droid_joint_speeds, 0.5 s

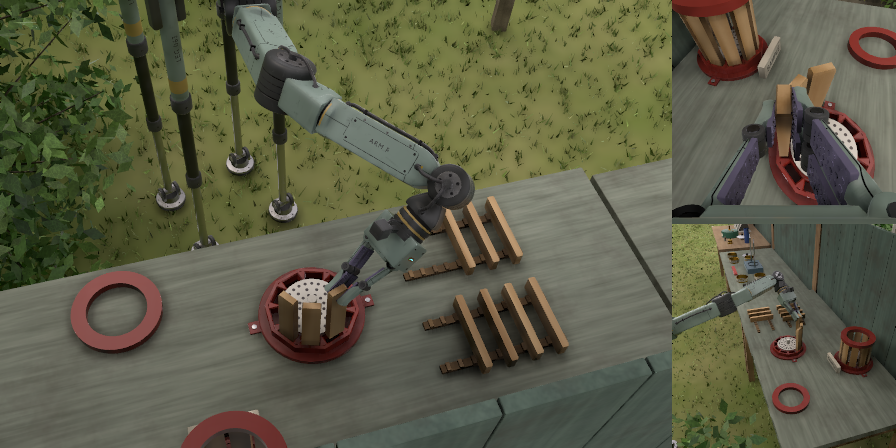R joints 27 110 -110 48 64 -106 -77, 894 -243 978, -2 -82 -56, -100 3 -1, 13. Torso joints 576. Base. Camera 1361 -658 2058, -44 37 -82, 59 81 5

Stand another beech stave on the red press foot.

[0.00, -0.01, 0.00, 0.00, -0.01, -0.01, 0.00, 1.00, 0.000, 0.000, 0.000, 0.000]
